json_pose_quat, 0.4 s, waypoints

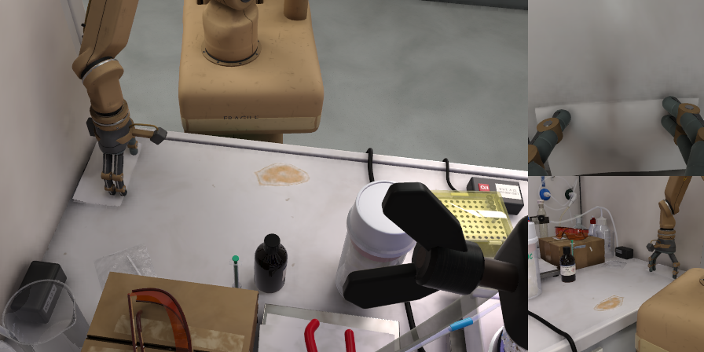R 302 -197 913, 0 0 -100, 98 -18 0, 82, tips 0 -49 122, 10 48 123, -10 48 123. Camera 928 4 1638, -64 5 -77, 5 100 2
{"arm": {"position": [0.302, -0.197, 0.913], "rotation": [0.002, 0.769, 0.639, 0.001], "gripper": 0.082, "thumb": [0.000, -0.049, 0.122], "index": [0.010, 0.048, 0.123], "middle": [-0.010, 0.048, 0.123]}}

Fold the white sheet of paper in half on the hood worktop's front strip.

{"arm": {"position": [0.315, -0.148, 0.913], "rotation": [0.000, 0.769, 0.640, 0.000], "middle": [-0.010, 0.047, 0.124]}}
